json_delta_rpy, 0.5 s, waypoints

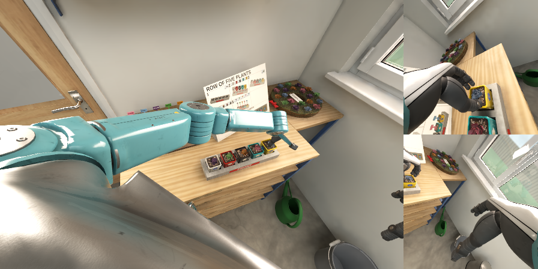R 370 -291 293, 0 0 -100, 95 -31 0, 96, tips 15 -12 123, 21 106 124, 4 106 125. L 597 -32 106, 0 -1 -100, -98 20 0, 39, tips 15 -20 125, 22 -74 126, 4 -74 125. Base. Head 32 52. Camera 90 40 655, 53 33 -78, 53 -85 0

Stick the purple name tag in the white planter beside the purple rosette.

{"right": {"position": {"x": -0.1, "y": 0.4, "z": 0.0}, "rotation": {"roll": -0.1, "pitch": 0.1, "yaw": 0.4}, "thumb": {"thumb_x": 0.0, "thumb_y": 0.1, "thumb_z": 0.0}, "index": {"index_x": 0.0, "index_y": -0.1, "index_z": 0.0}}, "left": {"position": {"x": -39.6, "y": 84.5, "z": 44.4}, "rotation": {"roll": 0.2, "pitch": 0.2, "yaw": 8.3}, "thumb": {"thumb_x": 0.1, "thumb_y": -0.1, "thumb_z": 0.0}, "index": {"index_x": 0.1, "index_y": 0.1, "index_z": 0.0}, "middle": {"middle_x": 0.0, "middle_y": 0.4, "middle_z": 0.0}}, "base": {"forward": -0.1, "left": 0.0, "turn_left": 0.0}, "head": {"pan": -0.8, "tilt": 0.0}}
